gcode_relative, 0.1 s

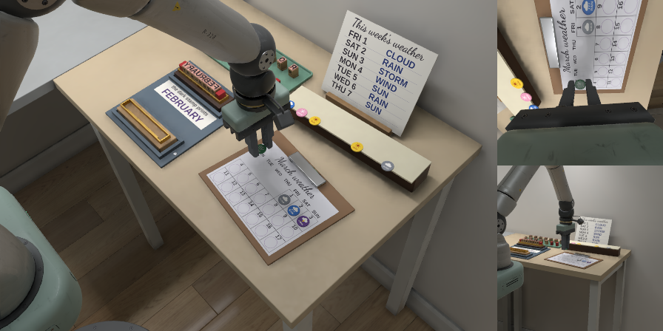R 528 -79 831, 1 0 -100, -99 10 0, 21. Camera 152 -555 1548, 36 50 -79, 74 -67 -9

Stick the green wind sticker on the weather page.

G91 G1 X-12.1 Y6.6 Z-7.4 A-0.1 B-0.3 C-0.8 S19.0
